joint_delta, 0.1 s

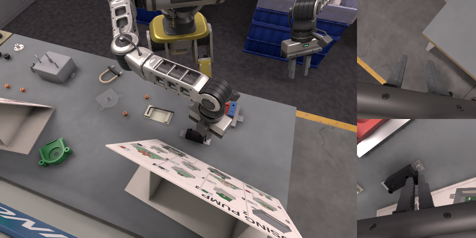R joints 90 2 -81 49 -96 96 -86, 557 -15 66, 0 0 -100, 73 68 0, 8. L joints 68 81 -56 130 -108 92 44, 395 345 101, 40 15 -90, 0 -99 -16, 34. Torso joints 290. Base. Camera 838 -137 673, -50 6 -86, 16 99 -2

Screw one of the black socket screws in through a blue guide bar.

R525495508493512522485492 B500500500
